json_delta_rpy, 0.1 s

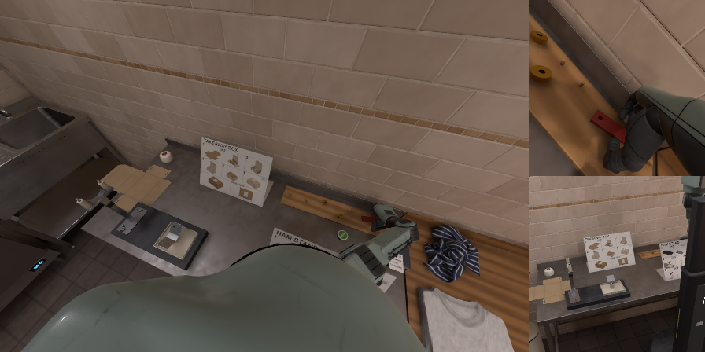R 684 -347 16, 11 -8 -99, 96 25 9, 25, tips 22 26 129, 22 87 131, 7 53 89, -13 49 80. Base. Head 24 53. Camera 98 30 913, 55 24 -80, 41 -91 0

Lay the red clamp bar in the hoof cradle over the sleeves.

{}
